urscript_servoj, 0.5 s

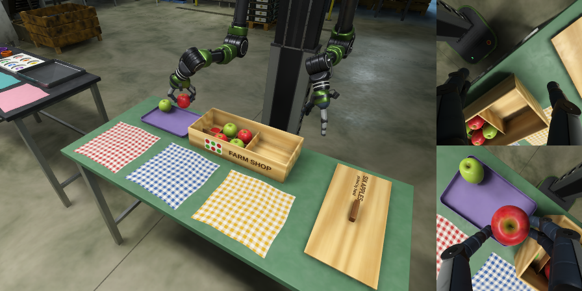R joints 1 6 97 -38 -88 -143, 486 -320 166, -28 -18 -94, -66 75 5, 55, tips 0 -35 145, 12 38 147, -12 37 146. L joints -2 -27 127 -30 -74 -130, 339 263 158, 0 0 -100, 69 72 0, 126, tips 0 75 145, 12 -74 147, -12 -74 147. Torso joints 816. Base. Camera 1309 396 772, -65 -41 -64, -53 85 0
servoj([0.0122, 0.1090, 1.6926, -0.6675, -1.5298, -2.4995]) # right
rq_move(144) # right
set_thumb([0.000, -0.035, 0.145]) # right
set_index([0.012, 0.038, 0.147]) # right
set_middle([-0.012, 0.037, 0.146]) # right
servoj([-0.0436, -0.4655, 2.2222, -0.5299, -1.2907, -2.2682]) # left
rq_move(0) # left
set_thumb([0.000, 0.075, 0.145]) # left
set_index([0.012, -0.074, 0.147]) # left
set_middle([-0.012, -0.074, 0.147]) # left
set_torso([0.816])
set_base([0.000, 0.000, 0.0000])

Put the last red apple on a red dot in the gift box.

servoj([-0.3024, 0.0442, 1.7592, -0.6928, -1.6199, -2.4119]) # right
rq_move(174) # right
set_thumb([0.000, -0.021, 0.142]) # right
set_index([0.012, 0.026, 0.145]) # right
set_middle([-0.012, 0.026, 0.145]) # right
servoj([-0.0429, -0.4653, 2.2219, -0.5290, -1.2904, -2.2687]) # left
set_base([0.000, 0.000, -0.0001])
